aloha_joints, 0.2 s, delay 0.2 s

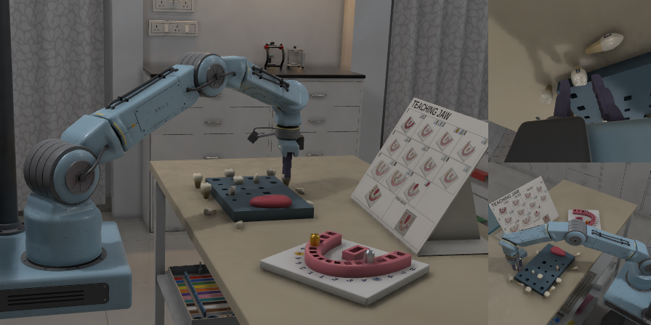R joints -33 60 -3 51 -20 81 18, 646 363 50, 0 1 -100, -19 -98 -1, 31. Torso joints 522. Base. Camera 41 -1372 494, 26 94 -23, 96 -26 3
[-0.571, 1.052, -0.048, 0.883, -0.352, 1.419, 0.315, 0.43, 0.522, 0.000, 0.000, 0.000]

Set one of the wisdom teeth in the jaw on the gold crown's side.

[-0.569, 1.062, -0.046, 0.899, -0.342, 1.387, 0.325, 0.43, 0.522, 0.000, 0.000, 0.000]
